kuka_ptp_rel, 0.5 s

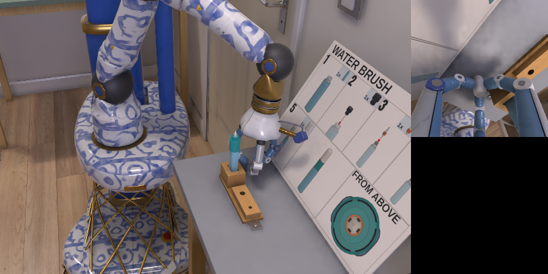R joints -47 21 1 96 -9 66 122, 382 310 19, 7 -13 -99, 35 -93 15, 18, tips 0 -17 133, 15 8 134, -14 8 134. Torso joints 320. Base. Camera 1104 88 633, -80 13 -58, 15 99 1

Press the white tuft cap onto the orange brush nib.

PTP_REL {A1 0.02, A2 -0.58, A3 0.03, A4 -0.97, A5 0.10, A6 1.52, A7 -0.24}
GRIP(0.2)
SET_thumb({thumb_x 0.0, thumb_y 14.5, thumb_z -13.5})
SET_index({index_x -19.4, index_y -10.8, index_z -20.7})
SET_middle({middle_x 19.7, middle_y -11.0, middle_z -20.5})
